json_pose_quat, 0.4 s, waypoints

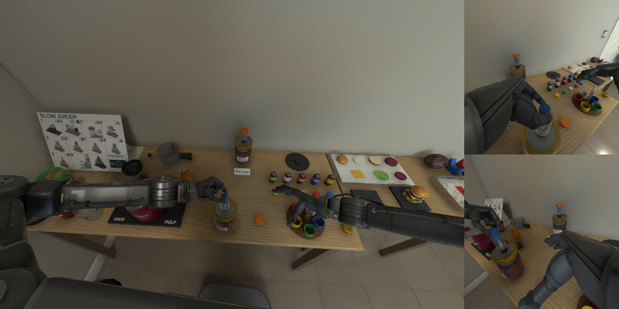R 391 -122 210, -24 71 -66, 95 33 0, 81, tips 13 -21 98, 18 99 100, 4 100 99, -11 100 97, -24 97 79. L 396 70 229, -13 -69 -71, -98 19 0, 8, tips 13 -24 104, 13 -53 105, 5 -38 53, -8 -36 47, -18 -35 43. Camera 131 9 748, 66 8 -75, 12 -99 0
{"right": {"position": [0.391, -0.122, 0.210], "rotation": [0.334, -0.530, -0.743, -0.237], "gripper": 0.081, "thumb": [0.013, -0.021, 0.098], "index": [0.018, 0.099, 0.100], "middle": [0.004, 0.100, 0.099], "ring": [-0.011, 0.100, 0.097], "little": [-0.024, 0.097, 0.079]}, "left": {"position": [0.396, 0.070, 0.229], "rotation": [0.294, 0.589, -0.713, 0.242], "gripper": 0.008, "thumb": [0.013, -0.024, 0.104], "index": [0.013, -0.053, 0.105], "middle": [0.005, -0.038, 0.053], "ring": [-0.008, -0.036, 0.047], "little": [-0.018, -0.035, 0.043]}}

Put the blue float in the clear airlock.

{"right": {"index": [0.018, 0.102, 0.097]}, "left": {"position": [0.396, 0.070, 0.227], "gripper": 0.000, "thumb": [0.014, -0.035, 0.102], "index": [0.015, -0.042, 0.102], "ring": [-0.008, -0.036, 0.048]}}
